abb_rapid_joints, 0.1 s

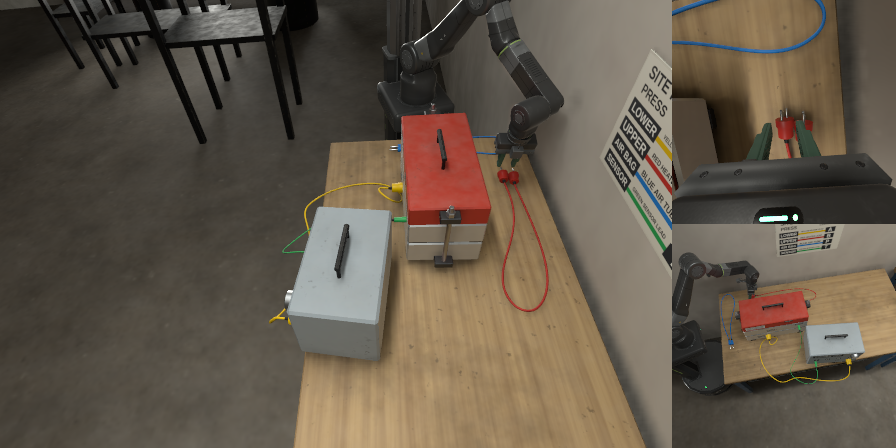R joints -17 53 65 6 74 -149, 607 119 919, -23 4 -97, 29 96 -4, 33. Torso joints 482. Base. Camera 1535 -532 1800, -68 5 -73, 18 98 -10
MoveAbsJ [-16.6,53.4,65.1,6.0,74.0,-148.6], vmax, fine, tool0;
g_MoveTo 33.3;
Set_torso [481.8];
Set_base [0.0,0.0,0.0];

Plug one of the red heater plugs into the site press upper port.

MoveAbsJ [-14.2,58.7,56.6,8.7,82.9,-150.8], vmax, fine, tool0;
Set_base [0.0,0.1,0.0];
